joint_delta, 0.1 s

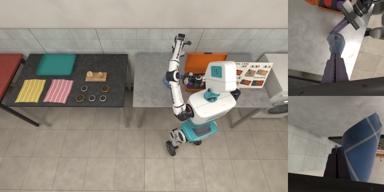R joints 76 34 -93 126 12 -62 78, 511 28 202, 76 49 -42, -54 84 0, 2. L joints 137 4 -120 47 140 -106 128, 500 80 453, 0 0 -100, -100 0 0, 2. Torso joints 386. Base. Camera -288 673 1530, 45 -17 -87, -36 -93 -1

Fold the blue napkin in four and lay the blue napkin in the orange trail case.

R529505501507556503472501 L507537507543504516505502
